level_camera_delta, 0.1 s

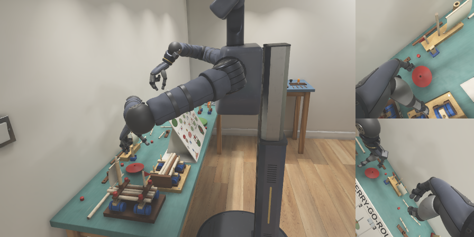R -118 267 1279, 0 100 0, -98 0 -21, 18, tips 14 30 125, 24 63 125, 7 63 125, -10 40 66, -21 39 60. L -230 493 1026, 37 92 -8, 90 -38 -22, 96, tips 15 12 123, 24 -106 124, 7 -106 126, -10 -41 66, -21 -39 59. Base. Camera 620, -2 33 94, 100 7 0

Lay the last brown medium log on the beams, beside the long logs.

R500500500500500500501t500500500i500500500m500500500r500500500l500500500 L479501515502500510500t500499500i500500500m500500500l500500500 B500500500
